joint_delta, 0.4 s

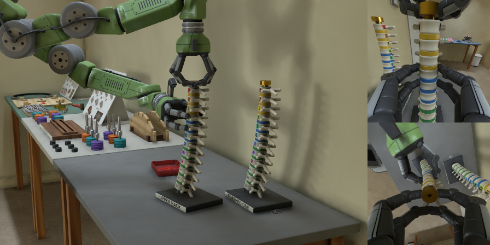R joints 13 28 66 15 54 -140 51, 613 -323 345, 0 0 -100, 98 -19 0, 20, tips 18 -16 130, 18 20 130, -18 5 130, -18 -5 130. L joints -29 33 16 25 105 -49 0, 615 -298 248, 29 -94 -17, -95 -30 0, 29, tips 18 22 146, 18 -23 146, -18 -24 146, -18 23 146. Torso joints 767. Base. Camera 213 -1713 520, 25 95 -19, 97 -26 -1

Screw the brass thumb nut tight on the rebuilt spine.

R500484525490500501722485t501523482i500465473m500468468r500532468 L500502498499500500499485t500486495i501520493m501523492r501478492 B500500500
